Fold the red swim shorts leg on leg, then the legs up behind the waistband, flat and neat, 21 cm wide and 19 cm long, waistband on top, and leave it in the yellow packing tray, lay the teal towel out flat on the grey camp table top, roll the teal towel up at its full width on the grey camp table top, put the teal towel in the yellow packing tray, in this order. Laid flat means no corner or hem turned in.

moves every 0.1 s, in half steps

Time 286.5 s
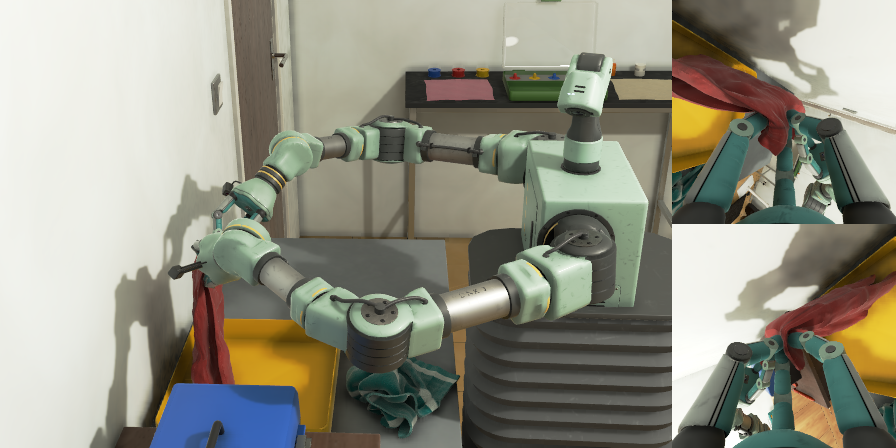C526 R440695624443554438572569495001t500493646i511507648m494501647e527674706 L438695604463555575429431515003t500509648i509495649m492497648e514675516

R529478498499506490500 L524478498499506490500
R529480498497506490500 L524480498499508490500
R531484498497506490500 L524482498499508490500
R529486498497506488500 L524486498497508488500
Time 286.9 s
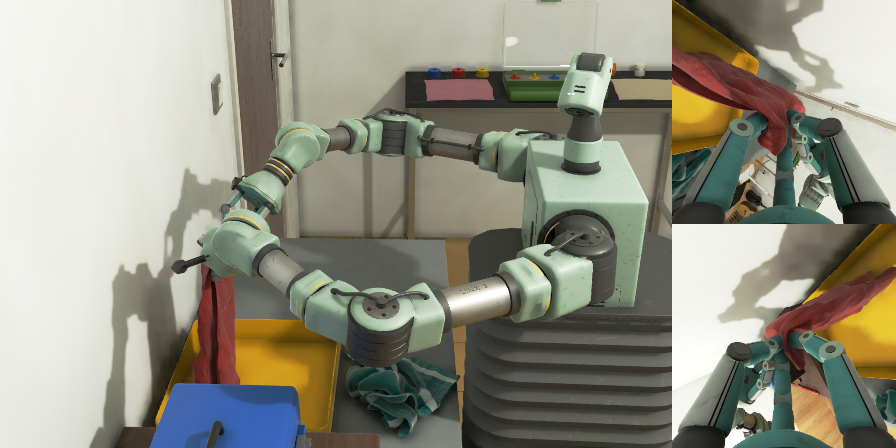C526 R444692624445557439576565492001t500493646i511507648m494501647e528671708 L441692604469557576426435518003t500509648i509495649m492497648e514673516

R530490496499506488500 L524488498497508488500
R530490496497508488500 L524490498497508488500
R532492495497508488500 L524492498497508488500
R531492498497508488500 L527490499497508488500
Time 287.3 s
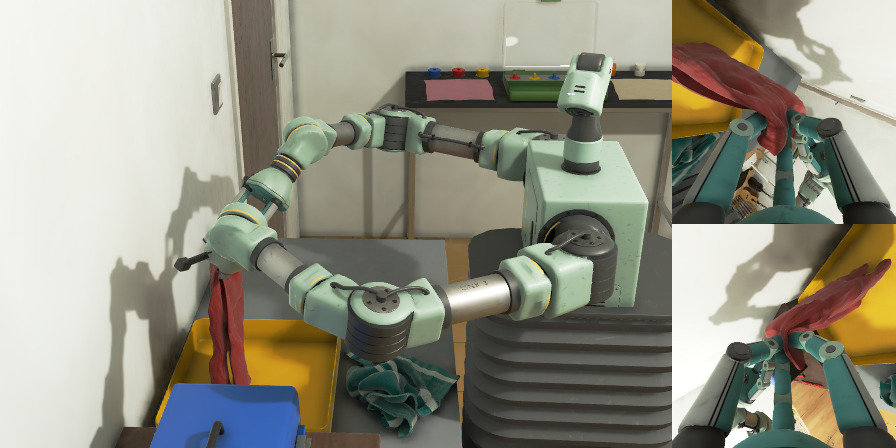C526 R449691623446560440580559487001t500493646i511507648m494501647e528669709 L445691603478560577422442523003t500509648i509495649m492497648e514670516

R532492495496508486500 L526490497497508488500
R532492495496508486500 L526492497496508486500
R531492494497508488500e503488503 L526494495496508486500
R533494493497508488500e503488503 L526494497494508487500
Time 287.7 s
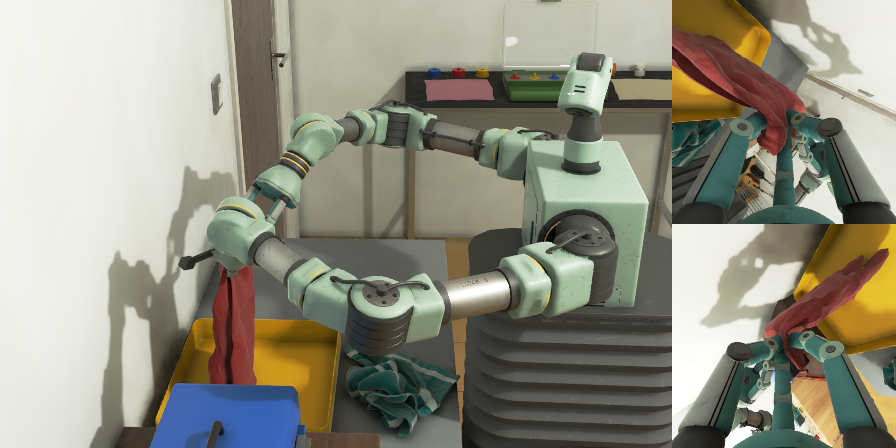C526 R454690622448562442583552481001t500493646i511507648m494501647e529667710 L450690603487563576419449528003t500509647i509495649m492497648e514668517

R533494493497508488500e502484501 L526492497495508489500
R533494493496508486500e499492498 L526494497497508488500
R534494495496508486500e499492498 L528494495497508488500
R533494493496508486500 L528494495497508488500
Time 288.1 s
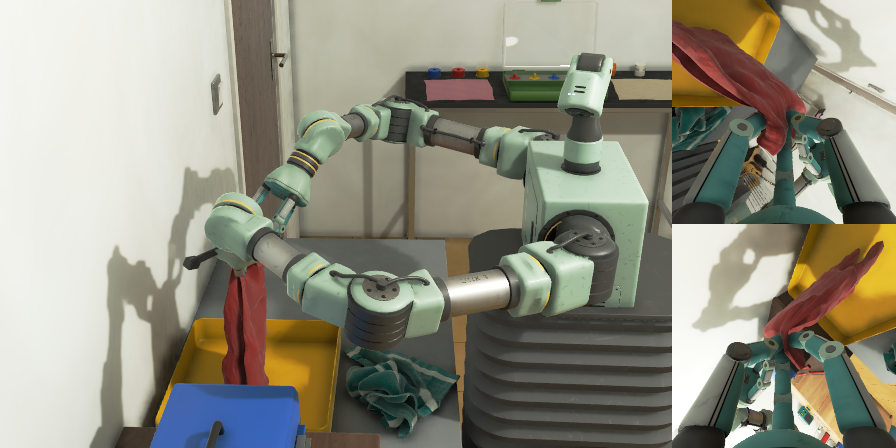C526 R460689621450565443586545476001t500493646i511507648m494501647e530664711 L454689602495566575417455533002t500509647i509495649m492497648e513666517

R533496493497508488500 L526496495497508488500
R531496494497506490500 L524496496497508488500
R526496495498504492500 L520496497497506490500
R518496497498504494500 L516496498
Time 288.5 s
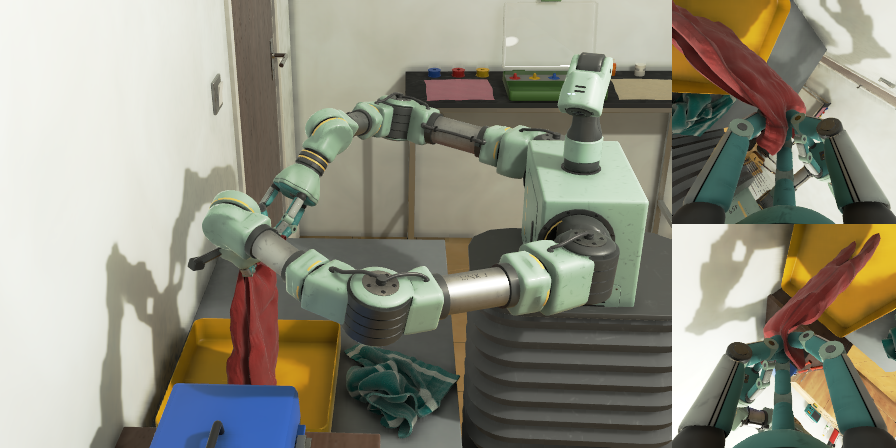C526 R465689620452567444588539472001t500493646i511507648m494501647e530663711 L458689601503567574416462538002t500509647i509495649m492497648e513665518

R512496499 L510496499499502498500
hold
hold
hold
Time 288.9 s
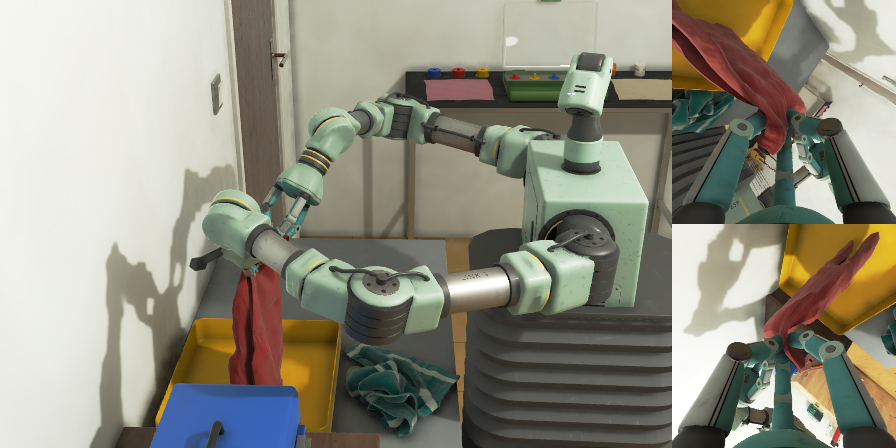C526 R466689619452568444588538471001t500493646i511507648m494501647e530663711 L459689601504567574416462539002t500509647i509495649m492497648e513665518

hold
L504498499
hold
hold
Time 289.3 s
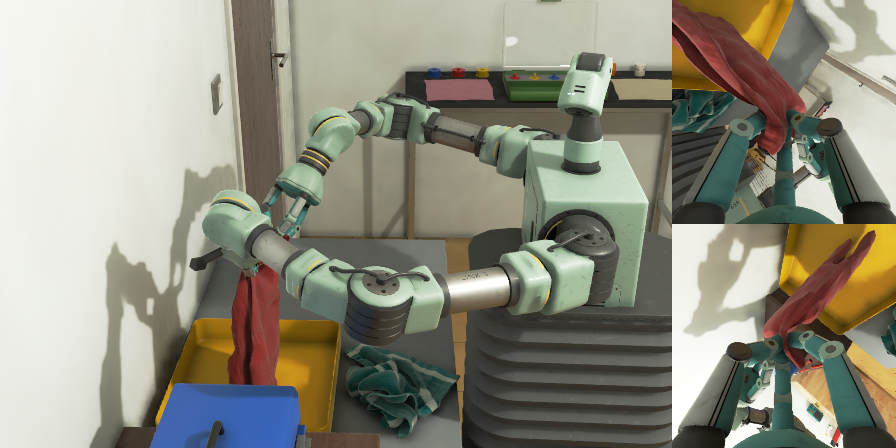C526 R466689619452568444588538471001t500493646i511507648m494501647e530663711 L459689601504567574416462539002t500509647i509495649m492497648e513665518

hold
hold
hold
hold
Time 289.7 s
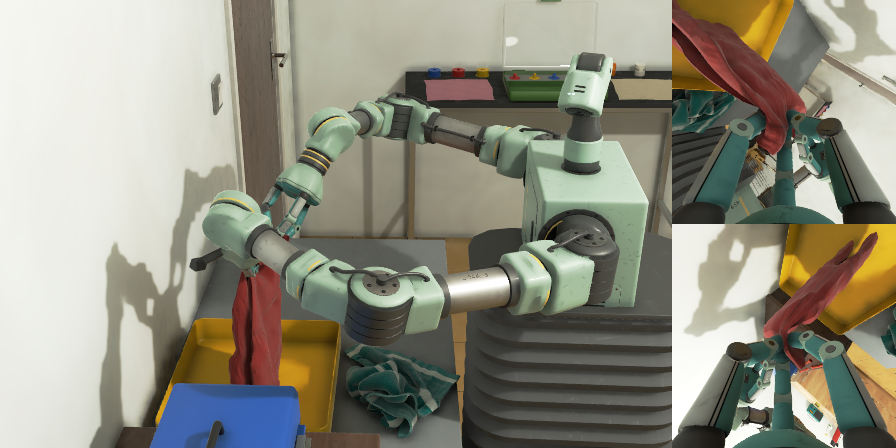C526 R466689619452568444588538471001t500493646i511507648m494501647e530663711 L459689601504567574416462539002t500509647i509495649m492497648e513665518

hold
hold
hold
hold
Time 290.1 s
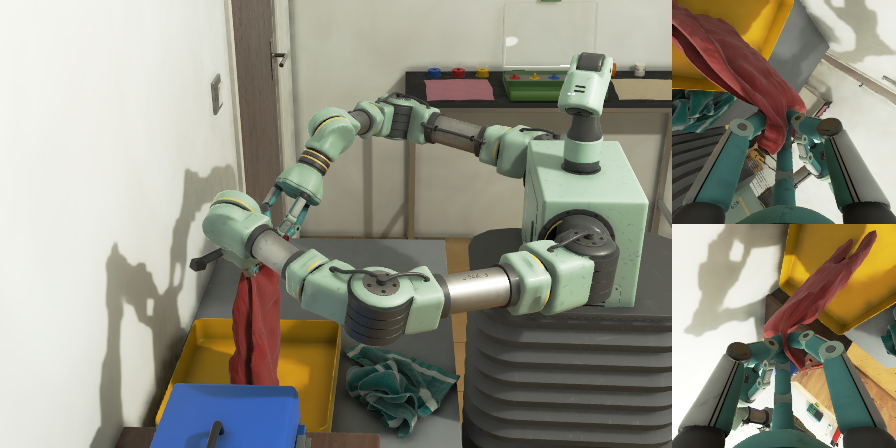C526 R466689619452568444588538471001t500493646i511507648m494501647e530663711 L459689601504567574416462539002t500509647i509495649m492497648e513665518

hold
hold
hold
hold
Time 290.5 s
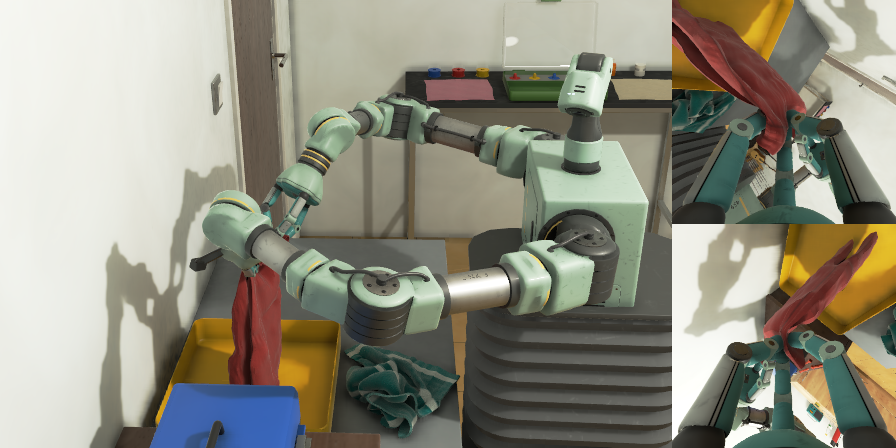C526 R466689619452568444588538471001t500493646i511507648m494501647e530663711 L459689601504567574416462539002t500509647i509495649m492497648e513665518

hold
hold
hold
hold
hold
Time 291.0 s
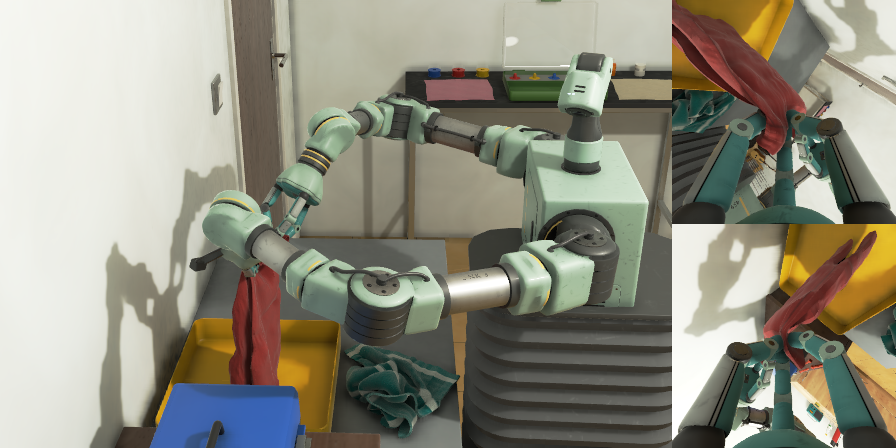C526 R466689619452568444588538471001t500493646i511507648m494501647e530663711 L459689601504567574416462539002t500509647i509495649m492497648e513665518

hold
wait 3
R500500500 L501498502
R498502501 L498502501
R492506502501500502500 L492506502499500502500
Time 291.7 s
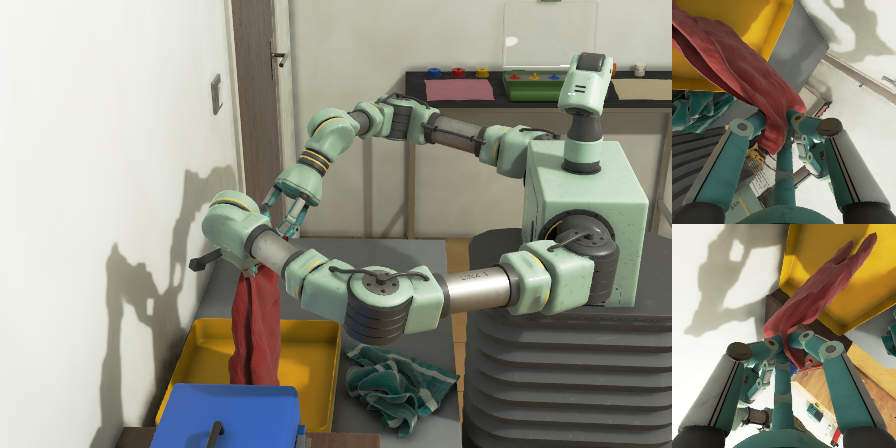C526 R465690619452568444588538471001t500493646i511507648m494501647e530663711 L458690601504567574416462539002t500509647i509495649m492497648e513665518

R488510501501500504500 L490510501499500504500
R484512502502500506500 L486512502
R484514502 L484514502502500506500
R482514503504500505500 L482514503502500506500
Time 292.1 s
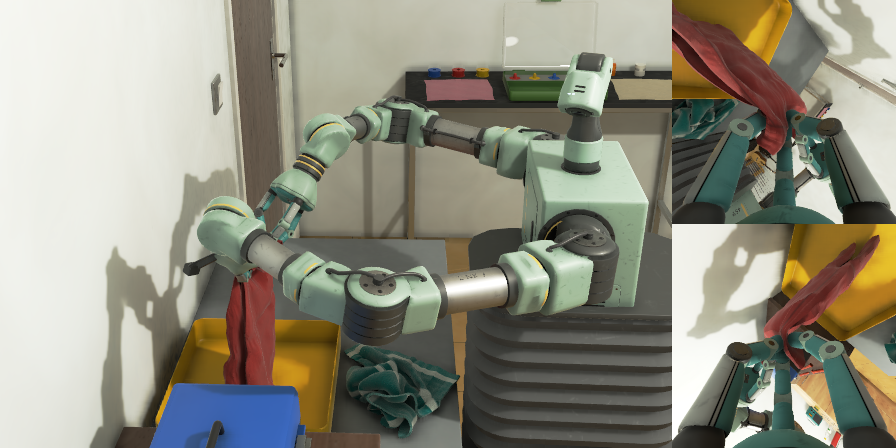C526 R462692620451567444587540471001t500493646i511507648m494501647e530665711 L455692601502567574417460539002t500509647i509495649m492497648e512666519

R480514503504500505500 L482514503502500506500
R480514501504500505500 L480512501502498506500
R480512501502500506500 L480512501502498508500
R480512501502500508500 L480510501502500508500
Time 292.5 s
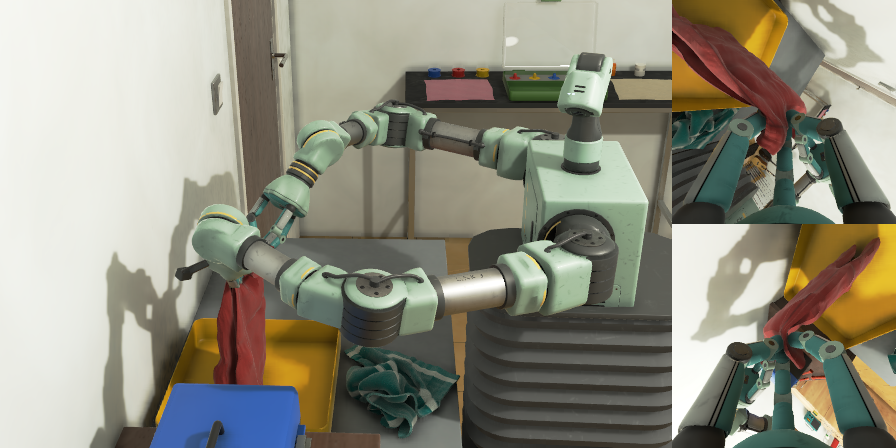C526 R458695620449566446586543472001t500493646i511507648m494501647e529666709 L451695601499566575418457538002t500509647i509495649m492497648e512668521

R480510503502500508500 L480510503502500508500
R480510503502500508500 L480510503502500508500
R478510504502500508500 L480510503502500508500
R478512504504500507500 L480512501504500507500
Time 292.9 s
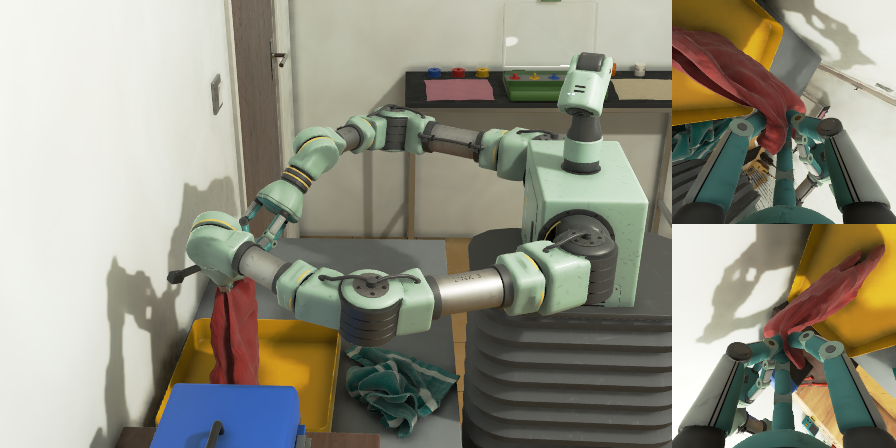C526 R454697620446565446584547473001t500493646i511507648m494501647e528668708 L447697602497565576420453538002t500509647i509495649m492497648e511670524

R478512504504500507500 L480512501504500507500
R480510501502500508500 L480512501502500508500
R480510501502500508500 L480510503503500510500
R480512503503500510500 L482510503503498510500
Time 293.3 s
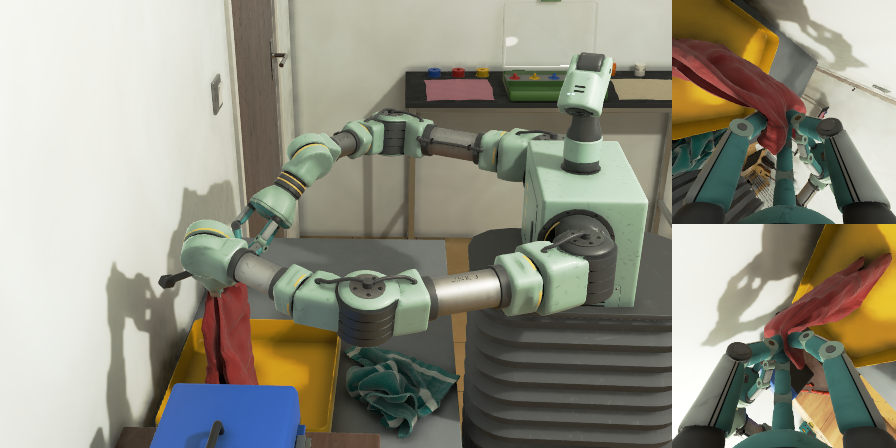C526 R449700621443563447581552474001t500493646i511507648m494501647e527670707 L442700602494563577423448537002t500509647i509495649m492497648e510671526

R480514503505500509500 L482512503503498510500
R482514503503500510500 L482512503502498508500
R482512503502498508500 L484514502502498508500
R480514503502498508500 L484514502505498509500
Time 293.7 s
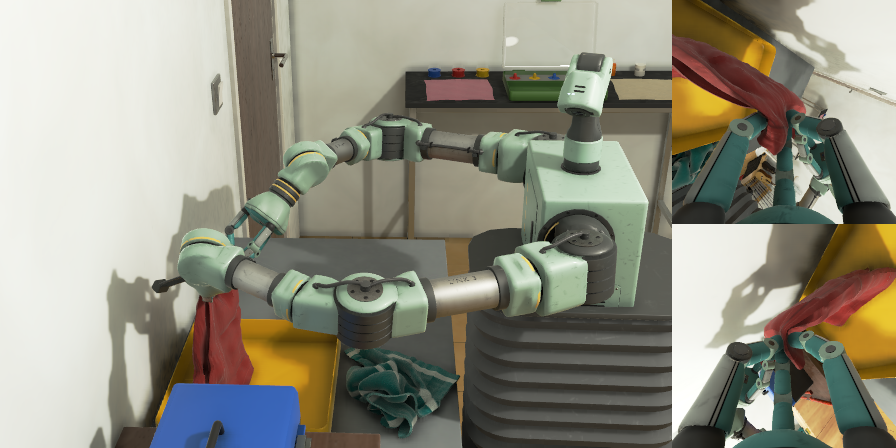C526 R446702621440561448579556475001t500493646i511507648m494501647e526673706 L439702603491562578425444535002t500509647i509495649m492497648e509674528

R480514503505498509500 L484514500505496509500
R482514503505498509500 L484514500505496509500
R484514502503498510500 L484514500503498510500
R484514502502498508500 L486512502502498508500
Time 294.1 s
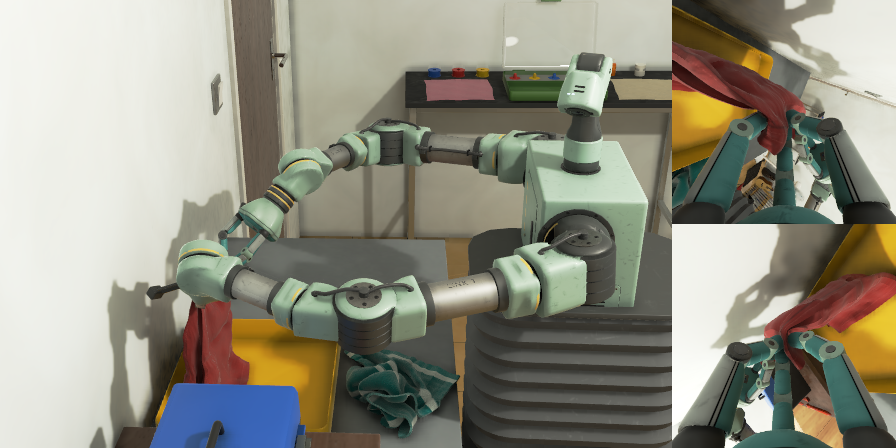C526 R441706622438559449576561478001t500493646i511507648m494501647e526675704 L434706603486559579428439532002t500509647i509495649m492497648e509676529

R484512502502498508500 L488512501502498508500
R488508503 L492510502502498506500i461523463
R492506502502500506500 L496506501502498506500
hold
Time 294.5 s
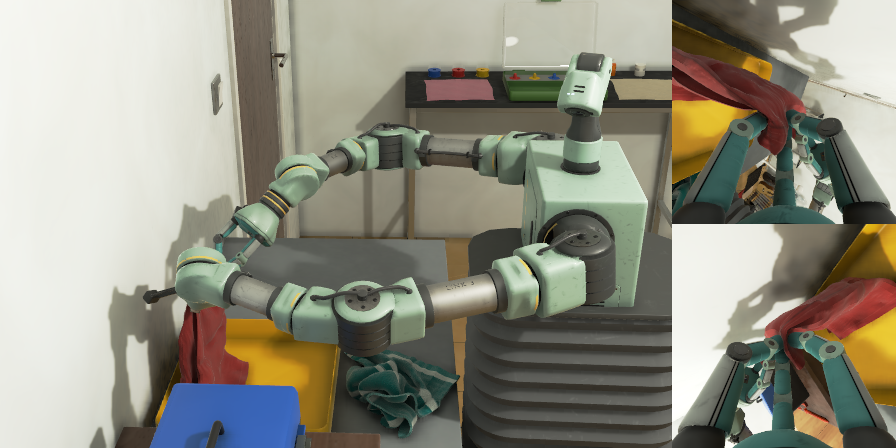C526 R438708622436557449574564479001t500493646i511507648m494501647e525677703 L432708603483558580429436531002t500509647i509495649m492497648e509678531

R502500499501500502500
R504496501
hold
L504498501
hold
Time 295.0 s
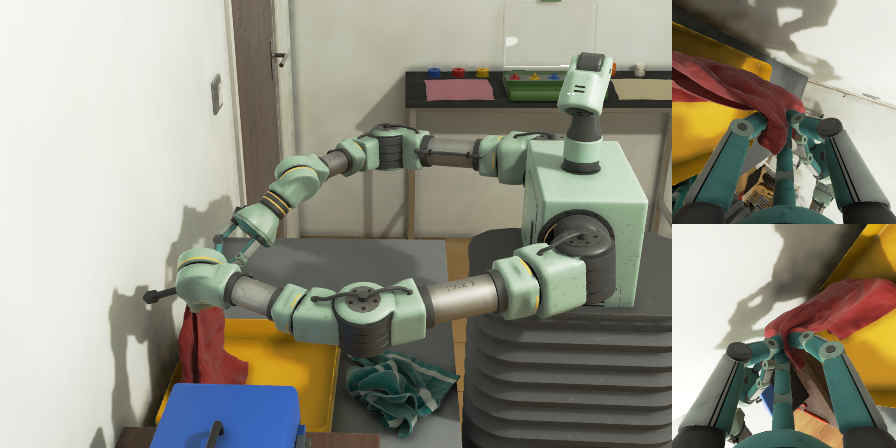C526 R438708622436557449574564479001t500493646i511507648m494501647e525678703 L432708603482558580429436530002t500509647i509495649m492497648e509679530

hold
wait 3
R506494500 L508492500500502500500
R510490499499500498500 L511488501499502498500
R515484500499502496500 L515482500499502496500
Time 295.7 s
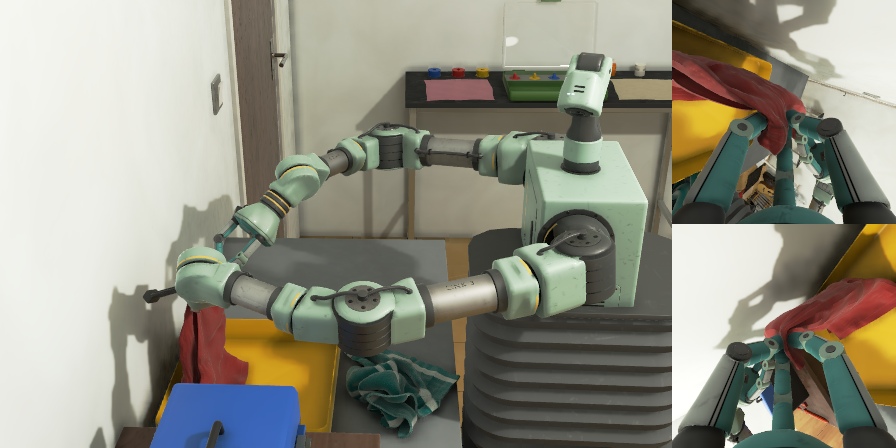C526 R439707622436558449574564479001t500493646i511507648m494501647e526677703 L432707603483558580429437531002t500509647i509495649m492497648e509678531

R519478501 L519478501499502496500
R523474500498504494500 L525474500497502497500
R527472499 L527472499496502495500
R529472498498502492500 L527472499496502495500
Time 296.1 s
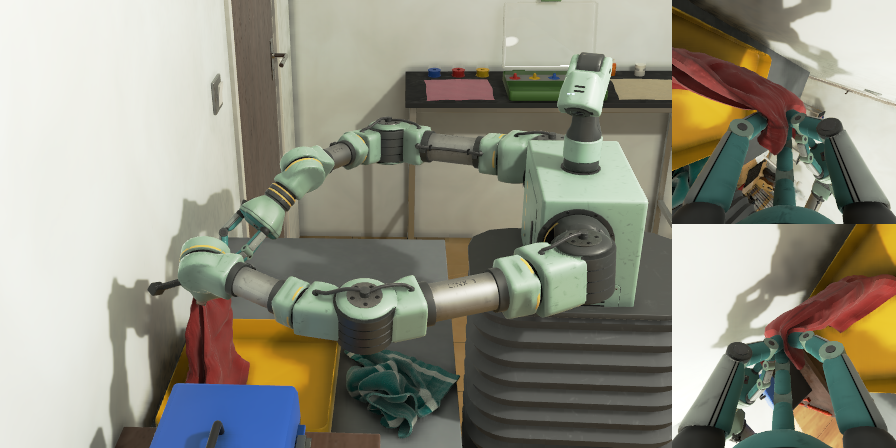C526 R442704622437559449576561477001t500493646i511507648m494501647e526675705 L435704603486559579428439533002t500509647i509495649m492497648e509676529

R529474498498502494500 L527474499498504494500
R529474498496504493500 L527474501498504494500
R529476498 L529474500498504494500
R529476498496504495500 L529476498498504494500
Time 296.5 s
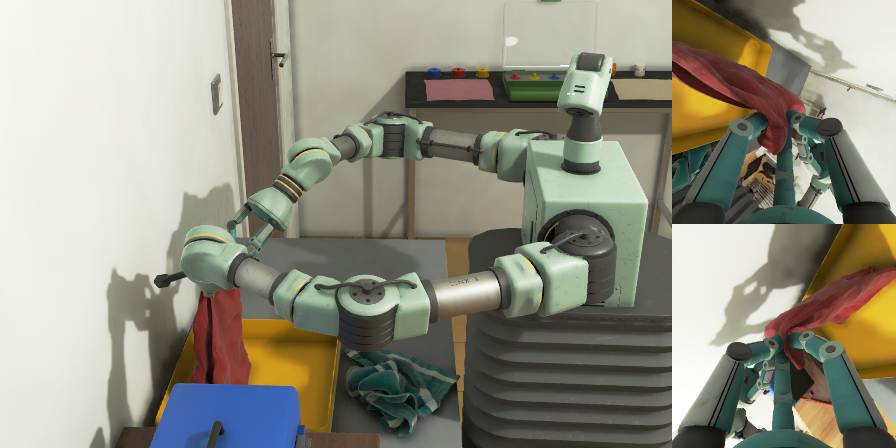C526 R446700622438560449577558475001t500493646i511507648m494501647e527672706 L439700603489561579426442535002t500509647i509495649m492497648e510673526

R531476498498502494500 L529476498498504494500
R531476498498502492500 L529478498498504492500
R531478498498502492500 L529478500
R531482498498504492500 L529482500496504495500
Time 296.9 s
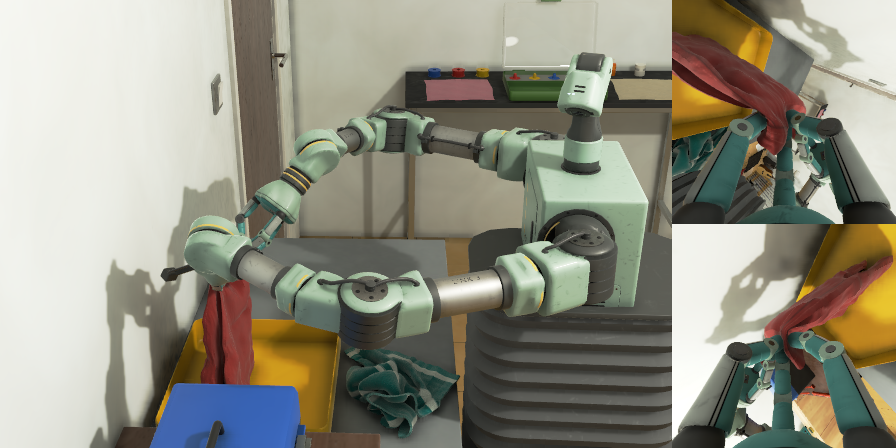C526 R452696621440562450580554473001t500493646i511507648m494501647e528669708 L445696603494562578425446537002t500509647i509495649m492497648e510671524

R532482497498504494500 L531482500496504495500
R532482497498504494500e503482503 L531482498496504493500
R531484500496502495500 L531484498
R531486500496502493500 L531486498498502492500
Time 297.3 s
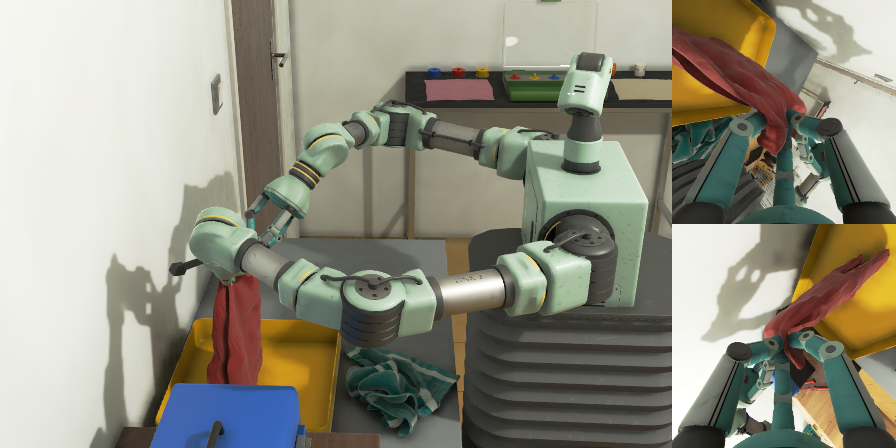C526 R457694621442564450581551470001t500493646i511507648m494501647e529666709 L449694602498564577424449540002t500509647i509495649m492497648e511669522

R532488497496502493500 L531486498498504492500
R532486497498504492500 L531486500496504493500
R534488497498504492500 L531486498496504493500
R534486497496504493500 L531488498496504493500
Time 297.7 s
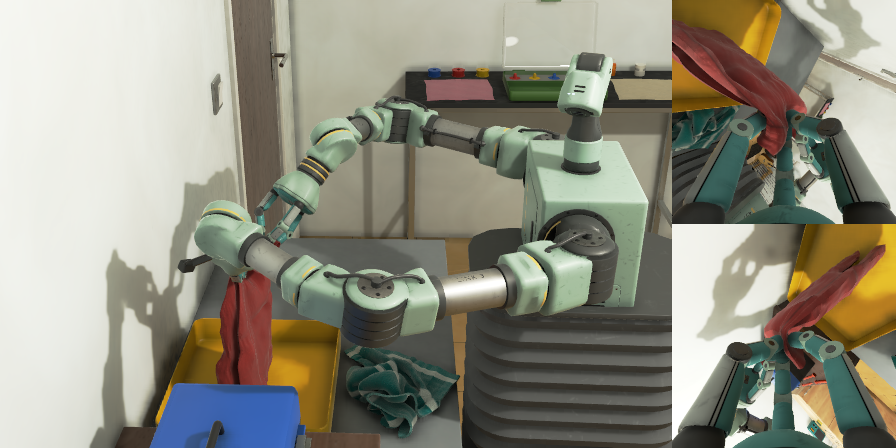C526 R462692620443565450582546468001t500493646i511507648m494501647e530664710 L454692602502565576422454542002t500509647i509495649m492497648e512668520

R534488497496504493500 L532488497496504493500
R534488497496504493500 L533488499496504493500
R535490499 L533488499496504495500
R537490498496502493500 L533490499496504495500
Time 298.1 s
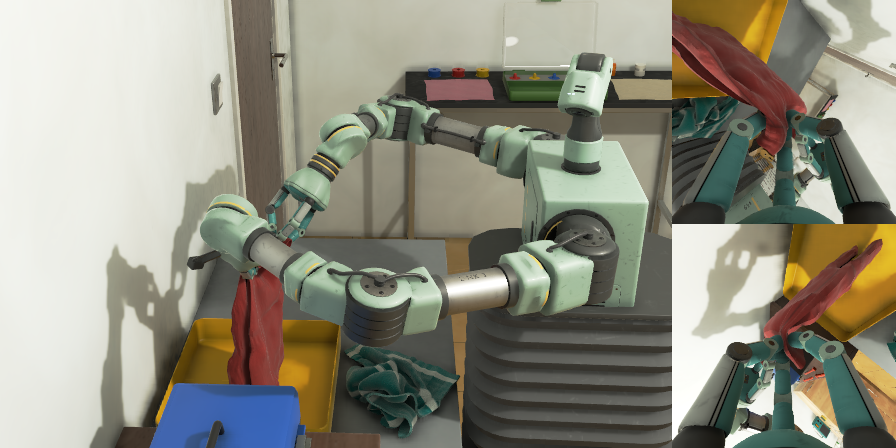C526 R468690620445566450583543465001t500493646i511507648m494501647e530663712 L459690601507567574421458545002t500509647i509495649m492497648e513666519

R537492498496502493500 L534492497498504492500
R534492497496504493500 L532492497498504492500
R530494496498504494500 L531492498498502494500
R526494497498502494500 L525494500497502497500
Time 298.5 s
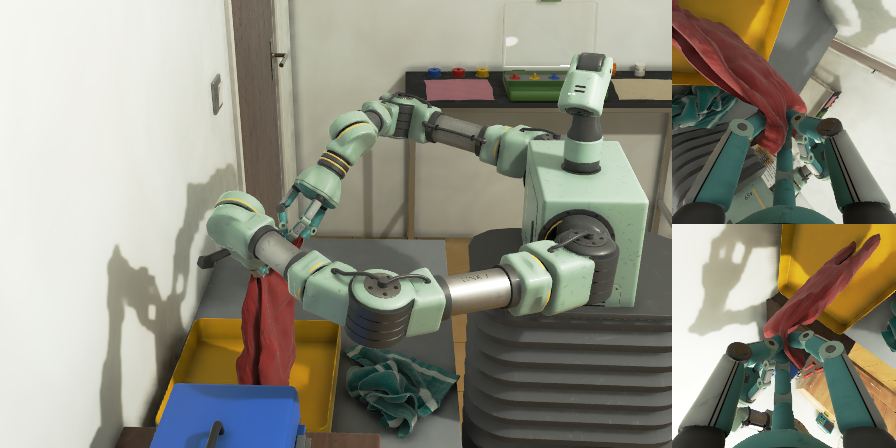C526 R473690619446567449584539463001t500493646i511507648m494501647e531663713 L464690601510567573421461547002t500509647i509495649m492497648e514665517

R520496499 L518494499497502497500
L513496501
R506498500
L504498501
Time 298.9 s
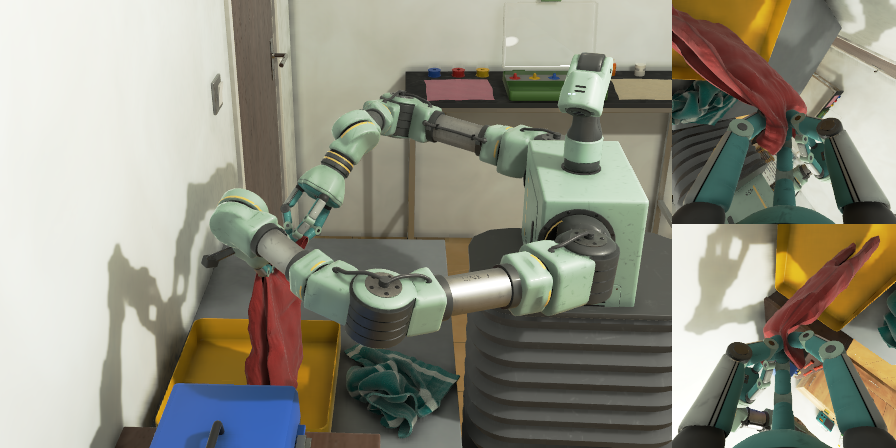C526 R475689619448568449585537462001t500493646i512507648m494501647e531662713 L466689601512568572420463548002t500509647i509495649m492497648e514665516

hold
hold
hold
hold
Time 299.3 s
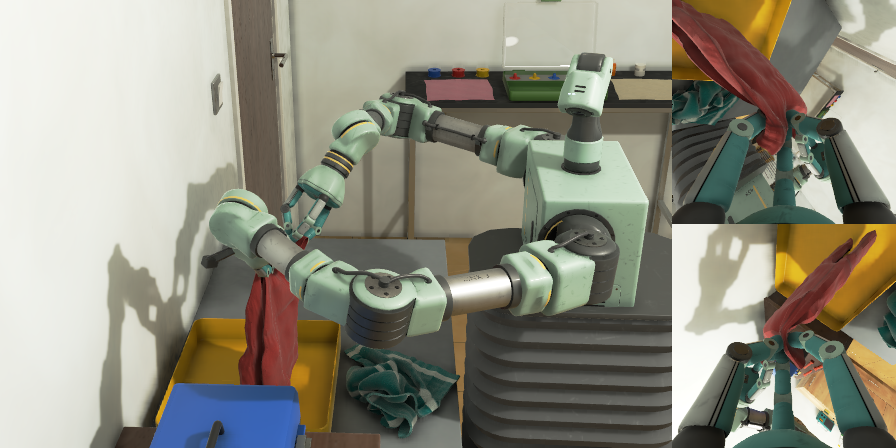C526 R475689619448568449585537462001t500493646i512507648m494501647e531662713 L466690601512568572420463548002t500509647i509495649m492497648e514665516

R500498500 L501498502
R496502501501502502500 L498500501501500502500
R492506502 L492504502501500504500
R488510501501502504500 L488508501
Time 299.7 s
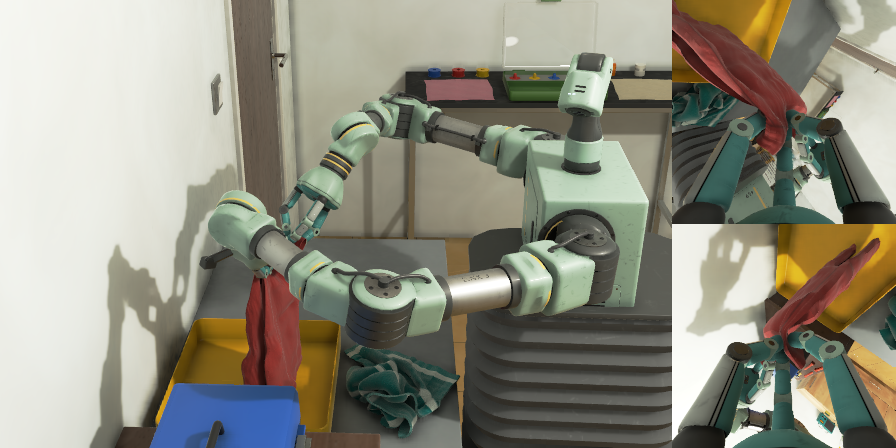C526 R474690619447568450584538462001t500493646i512507648m494501647e531663713 L465690601511568573421462548002t500509647i509495649m492497648e514665516

R484510502502500506500 L484510502504500505500
R482512501504500505500 L482512503504498505500
R482512503504500505500 L482512501504498505500
R482512501504500505500 L480512501502498506500
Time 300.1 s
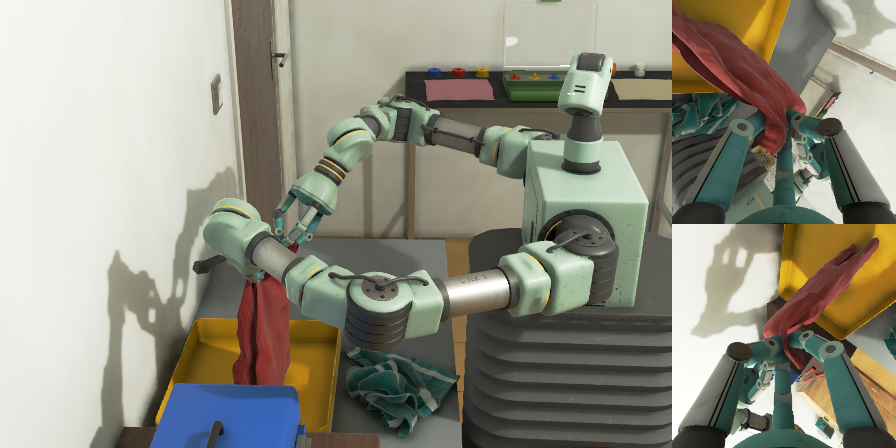C526 R470693619445567451583541462001t500493646i511507648m494501647e530664712 L461693601509567574422459547002t500509647i509495649m492497648e513667518

R482512503502500508500 L480512501502500508500
R480512503502500508500 L480512501504500507500
R480512503504500507500 L480512503504500507500
R480512503504502507500 L480512503504500507500
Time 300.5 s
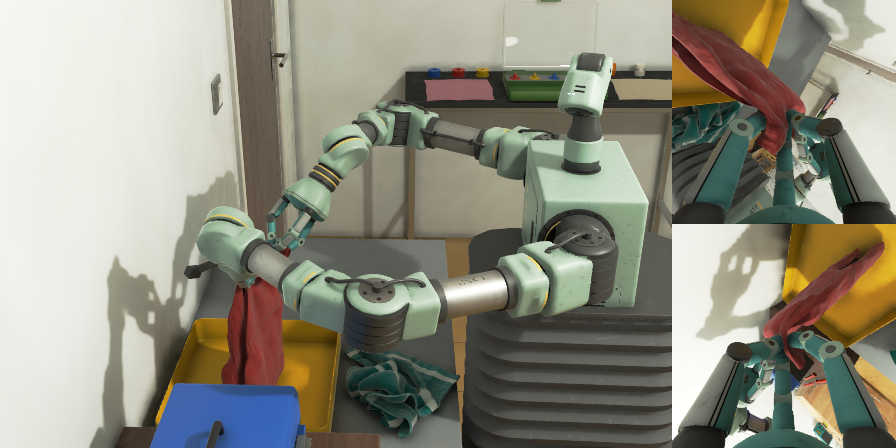C526 R466696619442566452581545463001t500493646i511507648m494501647e530666711 L457695602506565575423455546002t500509647i509495649m492497648e512669519

R480512501504502507500 L480512503502500508500
R480510503504500507500e496504495 L480512501504500507500
R480510501504500507500 L480510501504500507500
R478510504504500507500 L480510501504500507500
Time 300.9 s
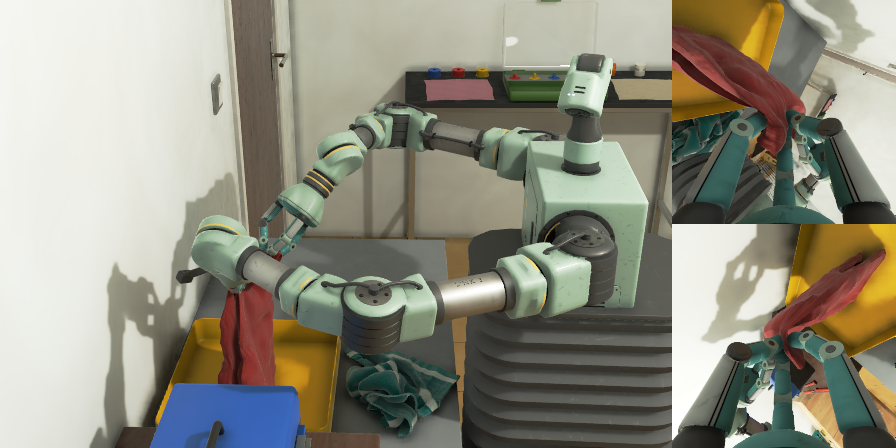C526 R462698620439565453580549464001t500493646i511507648m494501647e529667710 L453698602504564577425451545002t500509647i509495649m492497648e511671521

R480510501502500508500 L482510503502500508500
R480512503502500508500 L482512503502498508500
R480514503504500507500 L482512503505498509500
R480514503504498507500 L482512501504496507500
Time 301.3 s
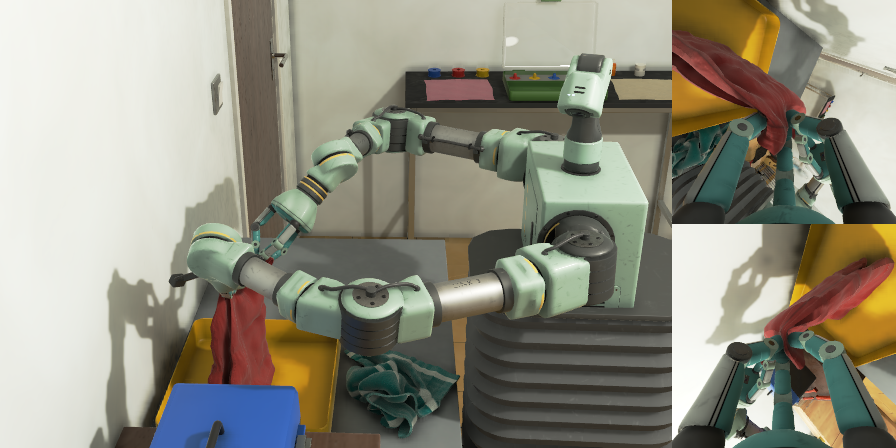C526 R458701620436563455577553465001t500493646i511507648m494501647e528669709 L449701602500562578427446543002t500509647i509495649m492497648e511673523

R482512503504496507500 L484512500504498507500
R480512503502496508500 L484512502502496508500
R480512503502498508500 L484514502504496507500
R480514503504498507500 L484514502504496507500
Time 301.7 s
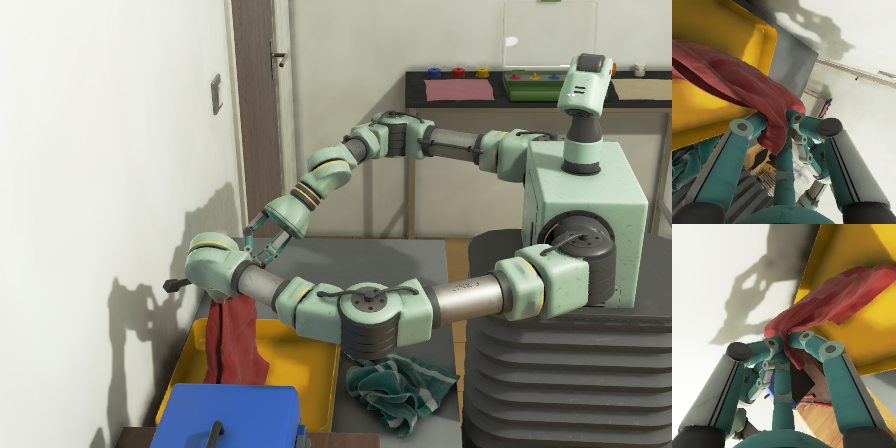C526 R453703621435561454575557468001t500493646i511507648m494501647e528672708 L445703603496561579429443540002t500509647i509495649m492497648e511675524

R482514503504498507500 L484514502504498507500
R482514503504496507500 L486512502502498508500
R485514504502498508500 L486512502502496508500
R485512504502498506500 L488510501502496508500
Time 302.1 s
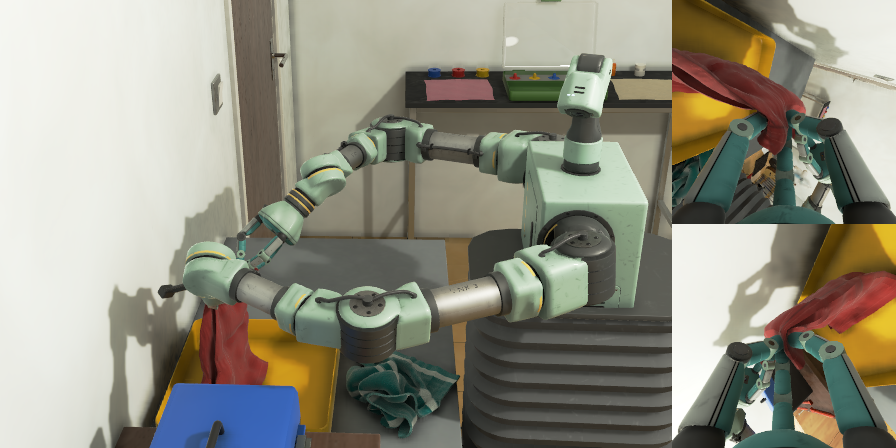C526 R450706621433559455573561471001t500493646i511507648m494501647e527674707 L441706603492559580431439538002t500509647i509495649m492497648e510678526

R490508503502498506500 L492508500
R492504500 L496504501503498503500
L500502500
hold
